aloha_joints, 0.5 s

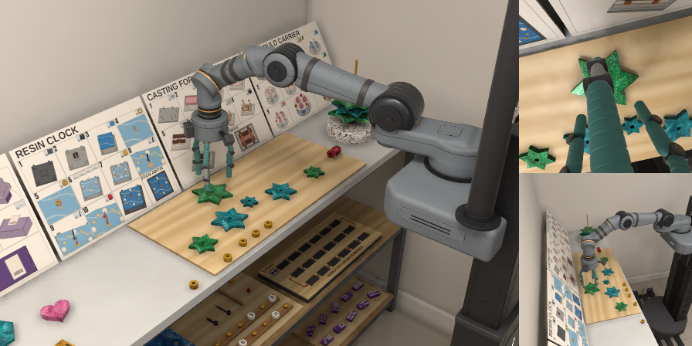R joints -12 1 73 48 -19 70 -38, 709 129 69, 0 0 -100, 49 -87 0, 88. Torso joints 902. Base. Camera -409 1315 1075, 53 -67 -52, -78 -63 1
[-0.213, 0.023, 1.268, 0.830, -0.336, 1.221, -0.658, 0.68, 0.902, 0.000, 0.000, 0.000]

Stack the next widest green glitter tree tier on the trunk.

[-0.213, 0.022, 1.376, 0.780, -0.312, 1.148, -0.634, 0.68, 0.902, 0.000, 0.000, 0.000]
